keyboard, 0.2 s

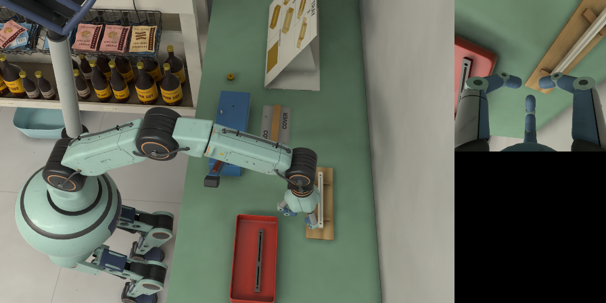R 169 1271 593, 11 99 -3, 99 -11 -9, 31, tips 0 -24 133, 20 12 133, -20 12 132. Base. Camera 1334, -3 84 54, 100 4 0

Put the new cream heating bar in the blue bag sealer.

> d32 f6 w29 l2
